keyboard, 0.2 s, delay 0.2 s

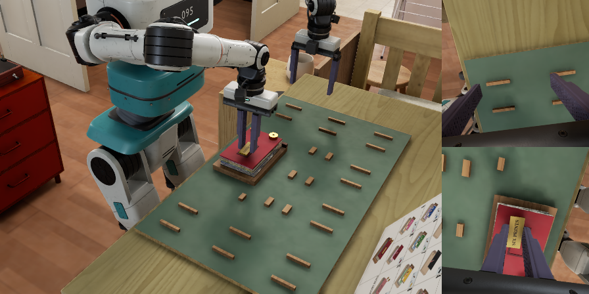R 81 749 1050, 0 100 -1, -87 0 49, 23. L 296 738 1369, 0 100 1, 84 0 -55, 117. Base. Camera 844, 1 58 81, 100 -1 0

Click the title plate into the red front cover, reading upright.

R> d1 f5 w4 e1 x9
